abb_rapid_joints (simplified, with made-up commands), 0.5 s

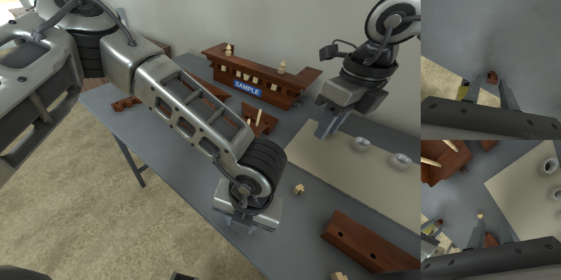R joints 112 40 -107 100 -74 85 16, 449 -169 962, 0 0 -100, 64 -76 0, 24. L joints 100 6 -114 119 -92 65 102, 269 -16 822, 0 0 -100, -16 -99 0, 35. Torso joints 352. Base. Head 12 46. Camera 119 17 1227, 68 14 -72, 21 -98 0
T_ROB_R: MoveAbsJ [112.2,40.1,-107.2,99.9,-73.8,84.6,16.4], v10, fine, tool0;
T_ROB_R: g_MoveTo 23.9;
T_ROB_L: MoveAbsJ [100.2,5.9,-113.6,118.9,-91.8,65.5,101.8], v10, fine, tool0;
T_ROB_L: g_MoveTo 34.9;
Set_torso [352.4];
Set_base [0.0,0.0,0.0];
Set_head [12.0,46.0];

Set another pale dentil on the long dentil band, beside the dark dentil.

T_ROB_L: MoveAbsJ [99.7,5.8,-114.2,118.5,-92.5,65.0,101.9], v10, fine, tool0;
Set_base [-0.2,0.0,0.0];
